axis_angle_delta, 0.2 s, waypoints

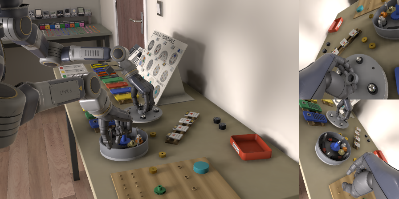R 383 -143 111, 0 0 -100, 70 71 0, 10, tips 15 29 125, 15 64 125, 6 44 74, -10 40 66, -21 39 60. L 520 241 46, 0 0 -100, -71 71 0, 24, tips 15 -27 124, 24 -66 125, 5 -65 125, -10 -43 56, -22 -42 51. Base. Camera 344 -1062 596, 15 92 -36, 99 -17 -2

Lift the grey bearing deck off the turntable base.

right position: 0.0 0.0 0.0; gripper: 1.0; thumb: 0.0 0.0 0.0; index: -0.1 0.0 0.0; middle: 0.0 0.0 0.0; little: 0.0 0.0 0.0
left position: 0.0 0.0 0.1; rotation: 0.99 -0.13 0.03 0.1; gripper: 0.9; thumb: 0.2 -2.8 -1.0; index: -0.2 1.4 -0.5; middle: 0.0 1.5 -0.7; ring: 0.0 0.0 0.0; little: 0.1 0.1 0.1
base: 0.0 0.0 0.0
